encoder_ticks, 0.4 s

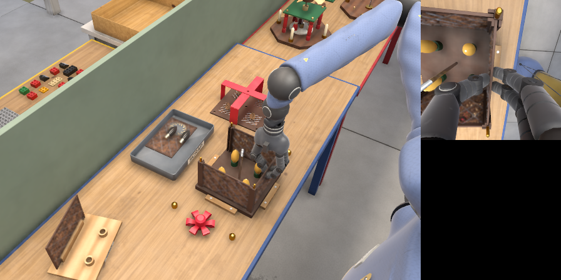R joints 125 54 -127 135 -72 12 -21, 532 -308 136, -5 0 -100, -99 -10 5, 0, tips 0 -13 176, 15 10 178, -15 10 178. Torso joints 635. Base. Camera 172 504 1161, 41 -56 -72, -79 -61 2
3473,2667,605,3581,1229,2184,1813,0,0,-13,176,15,10,178,-15,10,178,635,0,0,2048

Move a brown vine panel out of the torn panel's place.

3512,2670,626,3582,1203,2234,1813,1,0,-4,172,15,1,175,-15,2,175,635,0,0,2048
